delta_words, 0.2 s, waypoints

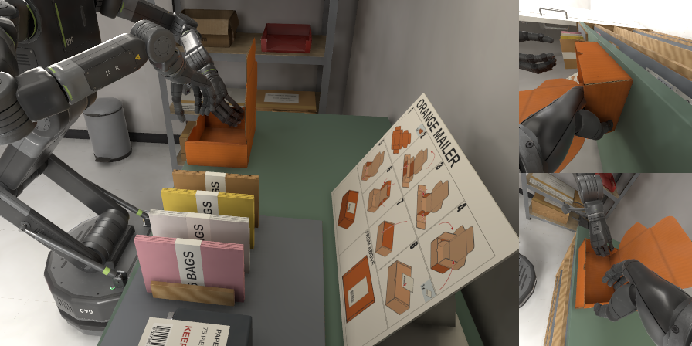R -170 409 865, -1 100 -3, 56 4 83, 45, tips 15 18 125, 21 77 125, 4 78 125, -12 77 122, -28 80 110. L -70 521 1052, 72 68 -10, 15 -1 99, 5, tips 15 -38 124, 21 -58 125, 4 -58 125, -12 -57 122, -28 -56 109. Base. Camera 1370, 0 56 83, 100 -1 0

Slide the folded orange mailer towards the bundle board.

R left 5 up 13 near 25 cw 14 close 4t500504500i500498500m500499500r500499500l500499500 L right 4 down 1 near 28 ccw 1 close 5t502488496i500504498m500503498r500501499l501502499 B500500500
